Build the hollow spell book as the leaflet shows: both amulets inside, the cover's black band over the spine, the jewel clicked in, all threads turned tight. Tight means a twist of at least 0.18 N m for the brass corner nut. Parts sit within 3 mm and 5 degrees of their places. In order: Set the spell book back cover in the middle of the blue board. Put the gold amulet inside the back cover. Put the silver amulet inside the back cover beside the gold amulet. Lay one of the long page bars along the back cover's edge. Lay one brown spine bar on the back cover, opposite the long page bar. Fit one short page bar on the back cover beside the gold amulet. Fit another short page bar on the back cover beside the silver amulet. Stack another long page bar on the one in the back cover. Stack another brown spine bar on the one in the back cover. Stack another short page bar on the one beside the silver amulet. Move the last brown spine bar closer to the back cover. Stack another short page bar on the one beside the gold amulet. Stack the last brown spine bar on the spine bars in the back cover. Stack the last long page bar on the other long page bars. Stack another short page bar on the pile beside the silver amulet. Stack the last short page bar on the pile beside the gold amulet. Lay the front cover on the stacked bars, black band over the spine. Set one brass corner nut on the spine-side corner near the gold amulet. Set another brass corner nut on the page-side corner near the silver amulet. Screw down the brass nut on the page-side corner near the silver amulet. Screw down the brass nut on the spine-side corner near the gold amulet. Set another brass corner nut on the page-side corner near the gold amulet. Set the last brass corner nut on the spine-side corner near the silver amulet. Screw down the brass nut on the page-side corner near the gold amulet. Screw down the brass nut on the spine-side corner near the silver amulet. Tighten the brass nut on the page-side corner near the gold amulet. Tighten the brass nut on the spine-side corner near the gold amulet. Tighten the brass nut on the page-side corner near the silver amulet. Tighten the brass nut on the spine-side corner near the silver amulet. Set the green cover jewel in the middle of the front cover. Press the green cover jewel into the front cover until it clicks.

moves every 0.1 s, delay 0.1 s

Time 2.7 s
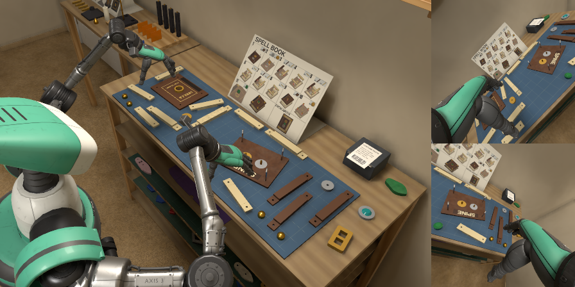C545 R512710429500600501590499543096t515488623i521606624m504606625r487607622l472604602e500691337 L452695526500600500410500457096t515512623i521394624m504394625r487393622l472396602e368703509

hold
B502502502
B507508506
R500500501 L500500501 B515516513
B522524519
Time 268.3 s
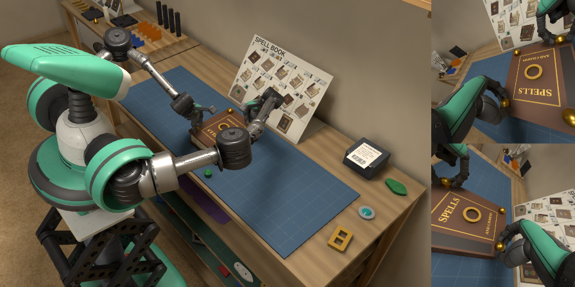C545 R539748526501600499470501595018t515530624i524563625m506562625r490543556l478542551e516686429 L485748521500600499470499405018t515470624i523436625m507436625r490457556l478458551e415676551

R498499501501539500500 L500499500500538500500
R498499500500537500500 L500499500500537500500e468499513
R499500500499537500500 L499499500500536500500
R500500499499538500500 L499499500500536499500
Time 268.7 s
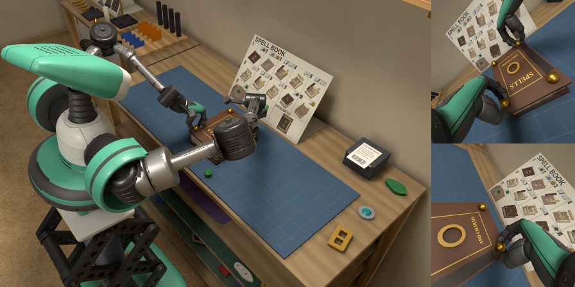C545 R539748526501600500527500596018t514530624i524563625m506562625r490543556l478542551e515670426 L485748521499600500423499437019t515470624i523437625m507436624r490457556l478458551e402674557

R500500499499539499500e475473527 L500499500499538499500e472501508
R500500499499540499500e485492522 L500499500499540500500
R501499500499539499500e495508516 L500499500500539500500e485493501
R501499500499537499500e499516515 L500499500500536500500
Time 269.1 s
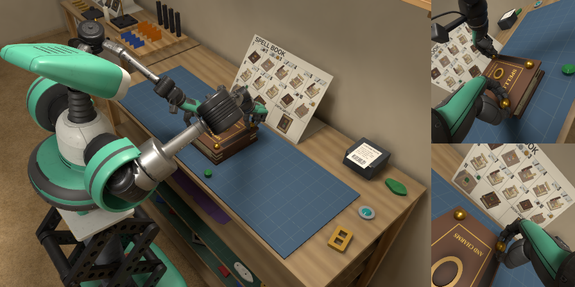C545 R539748526500600500574500567018t514530624i524564625m506562625r490543556l478542551e506659436 L485748522499600500401499488019t515470624i523437625m507436624r490457556l478458551e391674560

R500499501499536499500e500522516 L500499500500535500500
R500499502499536499500e499526518 L501499500500536500500e498520504
R499498502499536499500e497529521 L501499499500537500500e501536506
R498498502499536499500t503509498i499496499m500497499e493533523 L500500500499537500500t501491498i499502499m499505498e504539505
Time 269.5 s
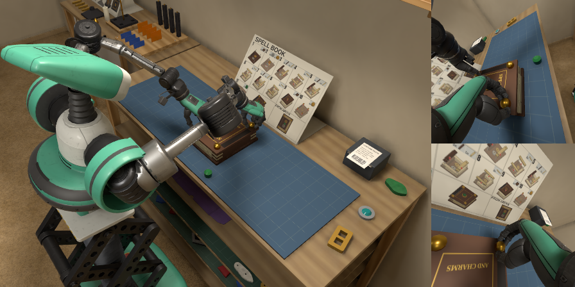C545 R539748526500600500598500519018t515530624i524563625m506562625r490543556l478542551e506668442 L485748521499600501408499540019t515470624i523437625m507436624r490457556l478458551e388676561

R498500501499531500500t501503499i499498499m500499499 L499500500499531499500t500496499i500501500m500502499
R499499500499523500500t500499500i500499500m500500499 L499499499500523499500t499500500i500501500m500499500
R499498499499507500500t500498500i500501500m500501500 L499499499500508500500t499502500i500499500
R499499499500491500500t500498500i500502500m500502500 L499499499500492501500t499502500m500499500
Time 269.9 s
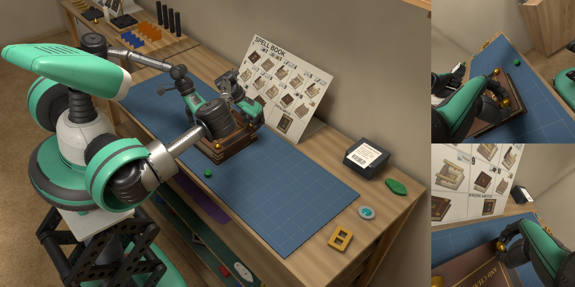C545 R539748527500600500598500479019t515530624i524564625m506563625r490543556l478542551e503678451 L485748522500600500432500573020t516470624i524435625m507436625r490457556l478458551e391688562

R499499498500477500500t500498500e517499478 L499499499501477501500e491486501
R500499498500468500500 L499499500501467500500
R501499498500464500500 L500499500500463499500e490476499
R501500499500463501500 L499500499500463500500e498475497
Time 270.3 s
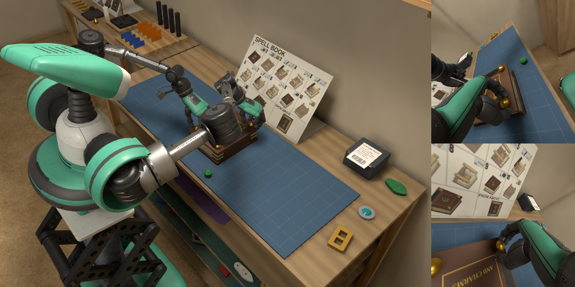C545 R539748527500600499600500504024t515527624i524567625m506565625r490543556l478542551e508677443 L485748522499600501416499554024t515472624i523434625m507433625r490457556l478458551e388683562

R500500500500464501500 L499500499500463500500
R500500500500463501500 L500500500500462500500
R500499499501459501500e512504471 L500499500500458500500e516495498
R500499499501455501500 L500498500500455499500
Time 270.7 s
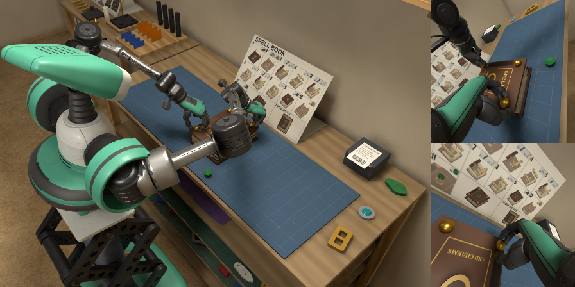C545 R539748527500600498583501555024t515527624i524567625m506565625r490543556l478542551e515677430 L485748521499600500400499502024t515472624i523434625m507433625r490457556l478458551e389676561

R499498500501456500500 L501498500500456499500e528496493
R498499501501459500500i500498499 L500499500500459500500
R498499501501461501500 L500499500500460500500
R500499500501461500500 L500500500500460500500e536500486
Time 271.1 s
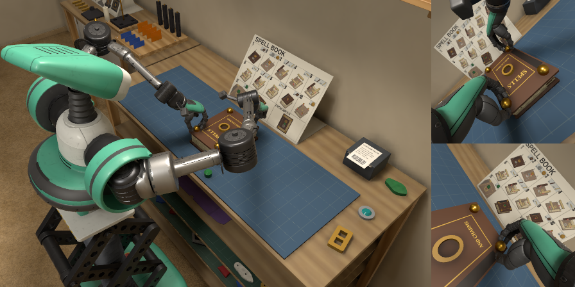C545 R539747526501600499541501591025t515527624i524568625m506566626r490543556l478542551e518682422 L485748521500600500414499449024t515472624i523434625m507434625r490457556l478458551e399675558

R500498500501460500500e498534509 L500499499500460500500
R501499499500457500500m500498499 L500499499500458501500
R502500498500455500500 L500499499500455501500
R500502499500459500500t500504500i500499501r500497510l501497509 L499501499500459501500r500502510l501503508
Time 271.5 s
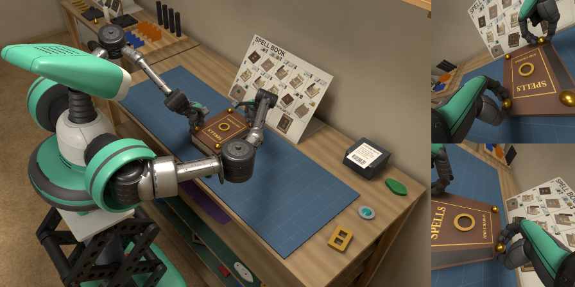C545 R539747527501600500476500597024t515527624i524566624m506566625r490543556l478542551e517694426 L485747522500600499465500406024t515473624i523434625m507434625r490457556l478458551e414675552

R499501500500470500500t501500500i499503501m501499500 L500500500500471500500t500496499m499501500e520501486
Rt501504499i499501500m501497499r500499507l501498506 Lt501491498i500503499m499503499r500501505l501501504e509490491
R500498499500504499500t501508498i499498499m500496498r500501499l500501498 L499499499500504500500t501488497i500504499m499504499r500500497l501499498
R500498499500521499500t500504499i500499500m500498499r500500497l501500497 L499499500500521500500r500500497e488489506
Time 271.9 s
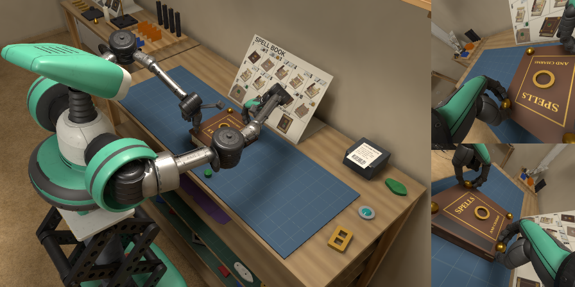C545 R539748527500600500437500578024t515528624i523568625m506566625r490540565l479539559e511697440 L485748521500600499507499400022t515472624i523435625m506435624r490459565l479461558e422676546

R500500499499536499500t500502500m500497499r500500497l501500497 L500499500500536501500i499504499m500503499r500500497l500500498
R499500500500544500500t500502500i500499500m500495499r500500497l501500498 L500499500500544501500t500491498i499505499r500500497l500500498
R499499500501544500500t501504500l500500498 L499500500500544500500l500500498
R499499500501542500500t501505498m499494498r500501497l500500498e507478480 L499499500500542499500r500499497l500499498
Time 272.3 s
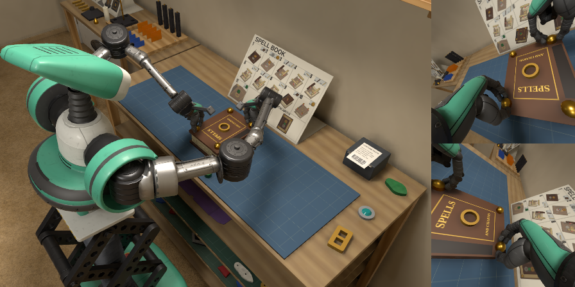C545 R539747526501600499478501598022t515530624i523566625m507566625r490541561l479539556e517695426 L485748521499600500462499407019t516470624i523435625m506436624r490459560l479460555e414672551

R499500500500542500500t501506498i500498499l500501498 L500499500499541500500l500499498
R500500499500541499500t501507498i500497499m500493497r500501497l500501498e500485498 L500500500499541500500
R501500498500541499500e499501504 L500500500500541500500t499492498r500499498l500499498
R501500499500543499500m500492498r500501498l500501498 L499500499500543500500
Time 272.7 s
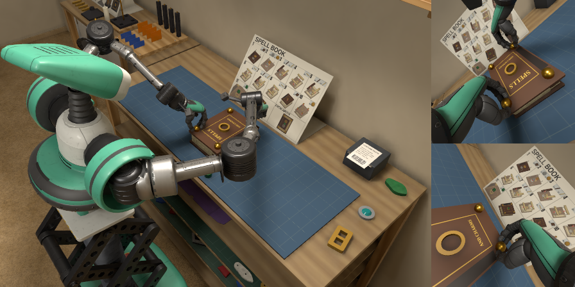C545 R539747527501600499538501592020t515531623i523565624m506566625r490541558l478540553e519688421 L485748522499600500416499446019t516470624i524435625m506436624r490459558l478459552e399673558

R501499499500545499500 L499500499499544500500
R501499500500542499500r500501499l500501499 L499500500499541500500
R500499500500538499500t500508498 L499500500500537500500
R500499500499535499500t500505499i499500500m500496498 L500500500500535500500
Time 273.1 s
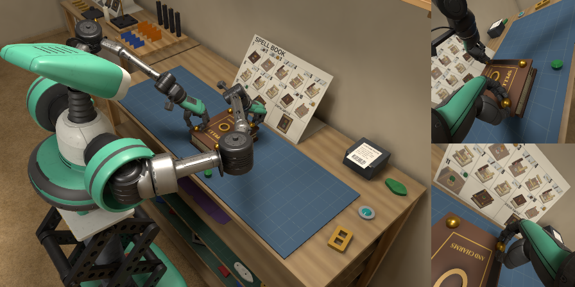C545 R539747526500600499585500552020t516530624i524565624m506565626r490542556l478541551e517688428 L485748521499600500400499505019t515469624i524435625m506435624r490458556l478458551e389674560

R500499500499535500500 L500500500499535500500
R499499501500535500500 L500500500499536500500e503530504
R498499501500534499500t500504499i500499500m500496498 L500500499500536500500t500494498i499504499r500499500e505539504
R498499501500528499500t500501500i500499500m500499500 L499500499500530499500t500498500i500501500m500501500
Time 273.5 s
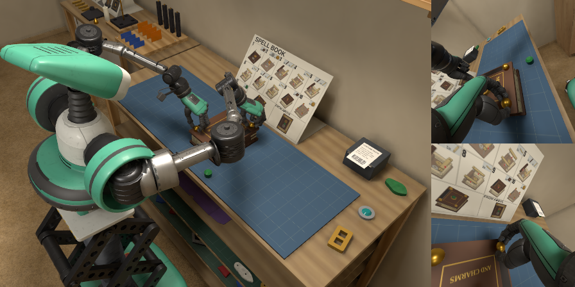C545 R539747526500600499600501509021t516530624i523565624m507565625r490543556l478541551e511689440 L485748522499600501413499548019t515469624i524435625m506435624r490458556l478458551e389681561

R498500501500521500500t501499500i501500500m500500501 L499500499500521499500t500501500i500499500m500499500r500501500
R498499500500511500500i500501500m500501500 L500499499500511500500t500501500i500498500m500498500r500501500
L500500499500504500500
Rm500499499
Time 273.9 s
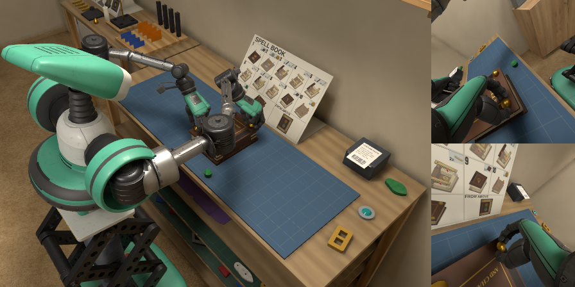C545 R538747527500600499596500471023t516529624i524566625m507567626r490543556l478541551e506691449 L485747521500600500438500578022t515472624i524434625m506434625r490458556l478458551e392689562

Li500501500m500501500
R500500501500499500500m500498499 L500500500500499500500i500501500
R500500501500492500500i500499499m500497499e504495495 L500500501500493500500
R500500500500484500500 L499500501500484500500t500498500
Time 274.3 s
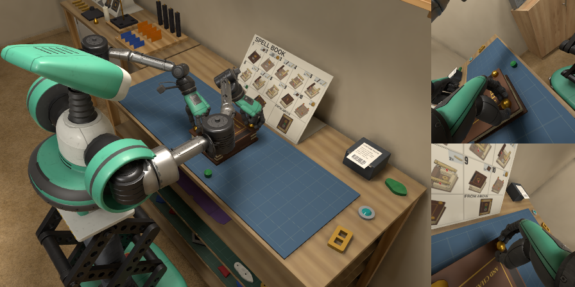C545 R538747527500600499596500471024t516529624i523567625m507568626r490543556l478541551e505691449 L485748521500600500438500579023t515472624i523434625m506434624r490458556l478458551e392689562

R500499499500473500500i500499500 L499499500501473500500
R499500500500465501500 L499500499501464500500t500499500
R499499500500461501500m499497499 L500499499500461500500
R499499500500461500500i500498500e516496467 L500499500500461500500
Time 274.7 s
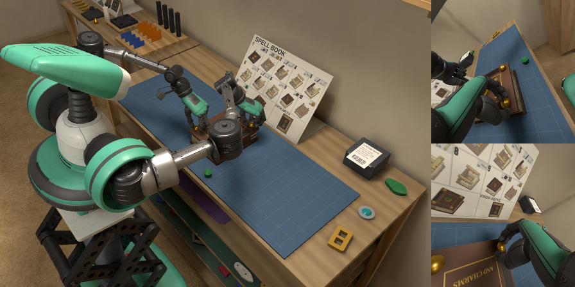C545 R539747527501600499600499500023t516529624i523566624m507567626r490543556l478541551e511689440 L485748522500600501418499557022t515471624i524434625m506434625r490458556l478458551e387685562

R500500500501462500500 L499500500500461500500
R500500500501459501500 L499500500500458500500
R499500499500454501500 L500499500500453500500
R500499499500453500500m501498500e506504477 L501499500500452499500
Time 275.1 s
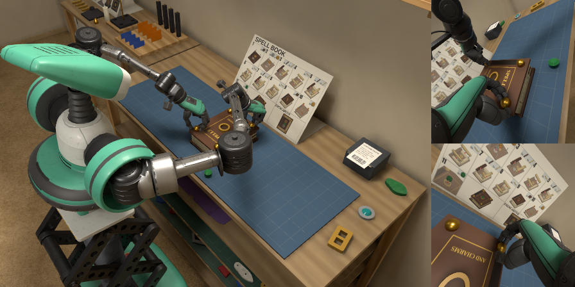C545 R539747527501600499583500555022t516528624i523564624m506566625r490543556l478541551e517689426 L485748522499600501400499503023t515471624i524433625m506434625r490458556l478458551e388681562

R501500499501456500500 L501499500501455499500m500502499
R500499500501458501500 L500499500501457500500m500501500
R501501499500459501500t499501500m500499500 L500500500500458501500i500502500e537501488
R501501500500458501500 L500500500500458501500m500499500
